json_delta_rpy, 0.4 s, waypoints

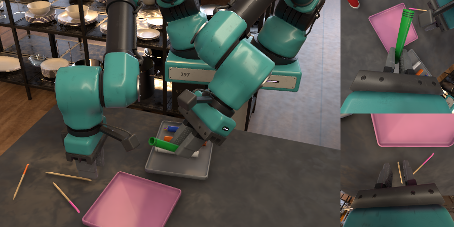R 798 -288 43, -1 0 -100, 100 -6 -1, 28. L 803 -97 122, 32 -56 -76, -77 -62 13, 14. Camera 1379 -35 595, -82 -12 -56, -15 99 1

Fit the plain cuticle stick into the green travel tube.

{"right": {"position": {"x": 3.7, "y": 2.7, "z": -22.7}, "rotation": {"roll": 0.0, "pitch": -0.3, "yaw": -0.7}}, "left": {"position": {"x": -0.3, "y": 0.1, "z": -0.1}, "rotation": {"roll": 0.1, "pitch": 0.0, "yaw": -0.1}, "grip": 0.00}}
